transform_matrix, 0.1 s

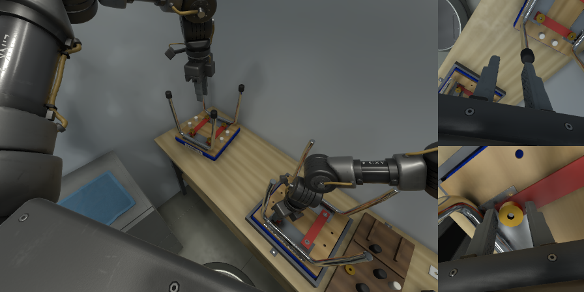R 416 -121 73, -2 9 -100, 68 -73 -8, 36. L 601 249 410, 0 -1 -100, 100 -2 0, 29. Base. Camera 123 24 753, 61 21 -76, 32 -95 0
right matrix: 0.732 0.682 -0.020 0.416 0.680 -0.728 0.086 -0.121 0.045 -0.077 -0.996 0.073; gripper: 0.036
left matrix: 0.016 1.000 0.001 0.601 1.000 -0.016 -0.007 0.249 -0.007 0.001 -1.000 0.410; gripper: 0.029
base: 0.000 0.000 0.000

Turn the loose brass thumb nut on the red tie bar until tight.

right matrix: 0.290 0.957 -0.018 0.416 0.954 -0.287 0.088 -0.121 0.079 -0.043 -0.996 0.073
left matrix: 0.016 1.000 0.001 0.601 1.000 -0.016 -0.007 0.250 -0.007 0.001 -1.000 0.410
